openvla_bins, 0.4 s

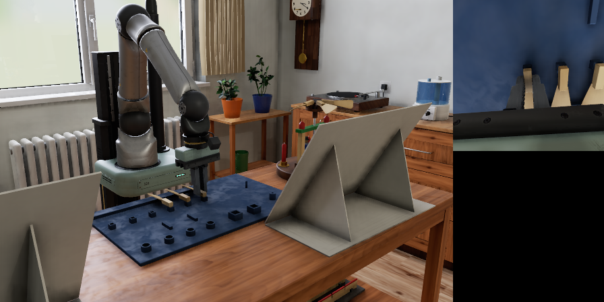R -70 101 1126, 5 96 28, -77 22 -59, 11. Base. Camera 431, -1 -96 -26

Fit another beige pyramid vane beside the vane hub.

131 109 125 128 128 128 0 128 128 128
